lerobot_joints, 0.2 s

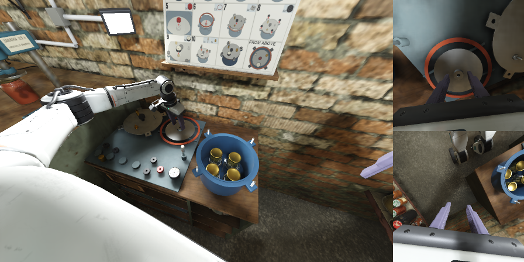R joints 111 60 -93 107 -76 101 -101, 421 -291 287, 0 0 -100, 51 86 0, 50. L joints 72 49 -80 72 78 -73 10, 584 350 62, 17 -4 -98, 23 97 0, 56. Torso joints 319. Base. Head 25 46. Camera 143 34 569, 63 29 -72, 42 -91 0
{"right_j1.pos": 110.6, "right_j2.pos": 59.7, "right_j3.pos": -92.9, "right_j4.pos": 107.3, "right_j5.pos": -75.7, "right_j6.pos": 101.1, "right_j7.pos": -100.7, "right_grip.pos": 39, "left_j1.pos": 72.0, "left_j2.pos": 48.7, "left_j3.pos": -80.4, "left_j4.pos": 72.5, "left_j5.pos": 78.2, "left_j6.pos": -72.7, "left_j7.pos": 10.3, "left_grip.pos": 44, "t1.pos": 318.7, "forward.pos": 0.0, "left.pos": 0.0, "turn_left.pos": 0.0, "pan.pos": 25.0, "tilt.pos": 46.1}

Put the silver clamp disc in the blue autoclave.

{"right_j1.pos": 110.6, "right_j2.pos": 59.7, "right_j3.pos": -92.9, "right_j4.pos": 107.3, "right_j5.pos": -75.7, "right_j6.pos": 101.1, "right_j7.pos": -100.7, "right_grip.pos": 39, "left_j1.pos": 70.9, "left_j2.pos": 47.1, "left_j3.pos": -80.4, "left_j4.pos": 69.8, "left_j5.pos": 77.9, "left_j6.pos": -71.3, "left_j7.pos": 9.3, "left_grip.pos": 44, "t1.pos": 318.7, "forward.pos": -0.1, "left.pos": 0.0, "turn_left.pos": 0.0, "pan.pos": 25.0, "tilt.pos": 46.1}
